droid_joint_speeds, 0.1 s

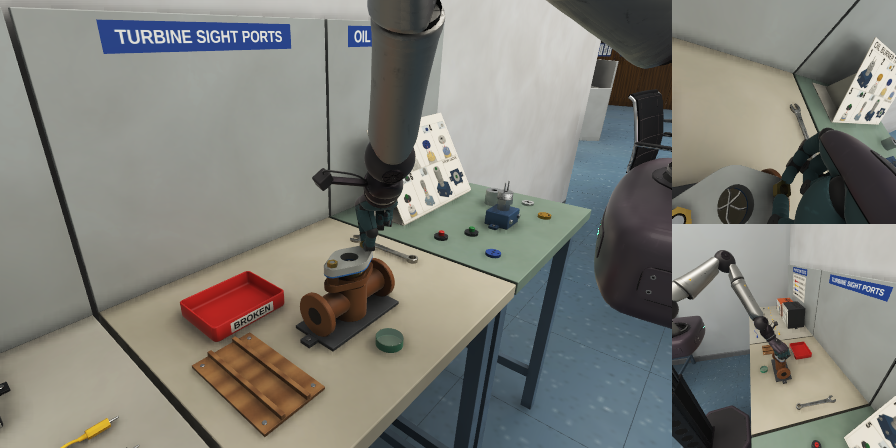R joints -35 65 -40 108 -22 -4 89, 537 -55 137, 0 -1 -100, 70 -71 0, 5, tips 18 32 107, 18 59 109, 7 45 63, -10 41 56, -22 42 51. Torso joints 921. Base. Camera 121 543 505, 58 -71 -40, -78 -63 -1

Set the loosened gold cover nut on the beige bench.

[0.34, 0.24, -0.34, 0.11, -0.78, -1.92, -1.17, 1.00, 0.000, 0.000, 0.000, -0.002, 0.009, 0.008, 0.000, 0.000, 0.000, -0.009, 0.017, -0.006, 0.000, 0.000, 0.000, 0.000, -0.001, -0.001, -0.01]
